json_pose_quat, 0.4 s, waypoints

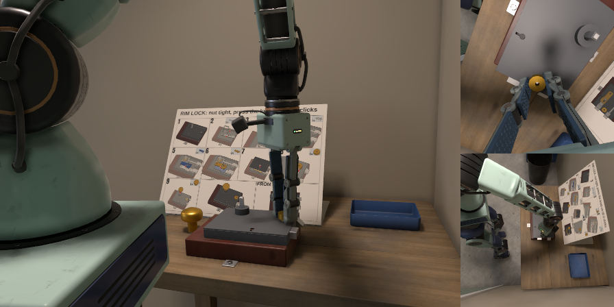R 387 -239 81, 1 0 -100, 84 54 1, 25. Base. Camera -299 -247 304, 97 15 -16, 15 -99 -5
{"arm": {"position": [0.387, -0.239, 0.081], "rotation": [0.002, 0.480, 0.877, 0.002], "gripper": 0.025}, "base": [0.000, 0.000, 0.000]}

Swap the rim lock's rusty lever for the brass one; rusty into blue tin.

{"arm": {"position": [0.387, -0.239, 0.084], "rotation": [0.002, 0.475, 0.880, 0.002], "gripper": 0.035}}
